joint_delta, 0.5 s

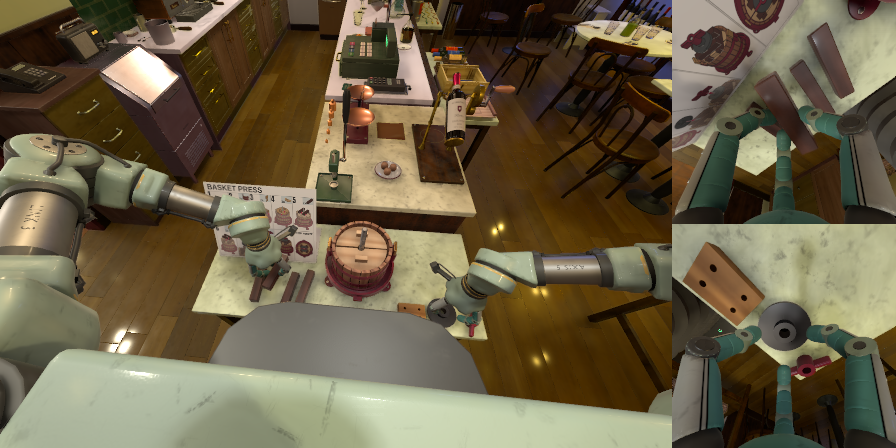R joints 75 55 -124 121 -144 68 -47, 328 -283 715, 0 0 -100, 31 -95 0, 59, tips 0 -37 146, 33 19 146, -32 19 146. L joints 84 42 -126 117 -133 68 -41, 380 218 746, 0 0 -100, -28 -96 0, 25, tips 0 27 147, 15 -9 147, -15 -9 146. Torso joints 364. Base. Head 5 54. Camera 98 7 1388, 58 6 -81, 9 -100 0

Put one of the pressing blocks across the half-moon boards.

R500500500500500500500501t500500500i499500500m500500500 L596380597520615617586485t500492497i495506497m504505497 B500500500
